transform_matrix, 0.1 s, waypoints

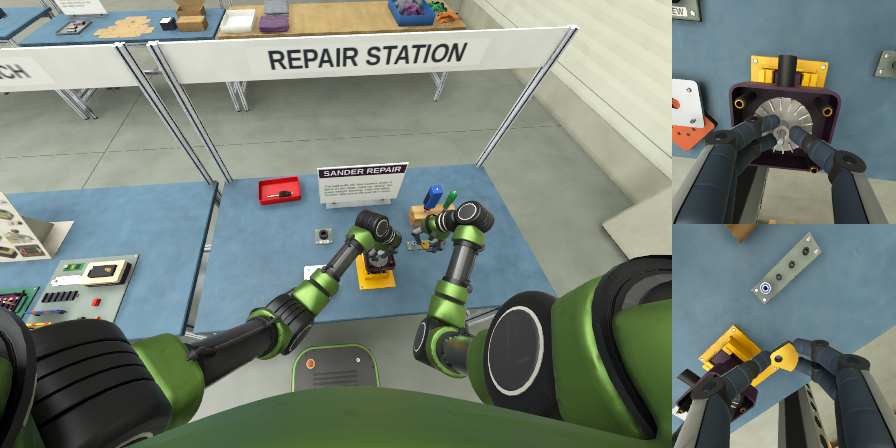R 471 -354 174, -1 -2 -100, -56 -83 2, 21, tips 0 -21 145, 12 18 146, -12 17 146. L 456 -194 133, 0 5 -100, 2 -100 -5, 10, tips 0 14 146, 12 -13 147, -12 -14 146. Base. Head -4 58. Camera 103 -7 944, 53 -4 -85, -7 -100 0
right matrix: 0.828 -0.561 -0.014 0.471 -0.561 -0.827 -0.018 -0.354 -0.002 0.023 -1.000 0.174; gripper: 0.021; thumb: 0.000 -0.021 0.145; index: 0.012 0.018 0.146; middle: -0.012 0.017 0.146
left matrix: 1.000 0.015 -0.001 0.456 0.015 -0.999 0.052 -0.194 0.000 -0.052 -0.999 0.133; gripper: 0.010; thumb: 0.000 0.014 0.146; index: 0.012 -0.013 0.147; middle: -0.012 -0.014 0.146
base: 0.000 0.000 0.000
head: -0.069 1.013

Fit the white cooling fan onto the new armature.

right matrix: 0.820 -0.572 -0.015 0.471 -0.572 -0.820 -0.019 -0.354 -0.002 0.024 -1.000 0.174; gripper: 0.007; thumb: 0.000 -0.005 0.139; index: 0.012 0.001 0.140; middle: -0.012 0.005 0.141
left matrix: 1.000 0.016 0.002 0.456 0.016 -0.999 0.046 -0.194 0.003 -0.046 -0.999 0.132; gripper: 0.018; thumb: 0.000 0.018 0.146; index: 0.012 -0.018 0.147; middle: -0.012 -0.019 0.146
head: -0.080 1.016
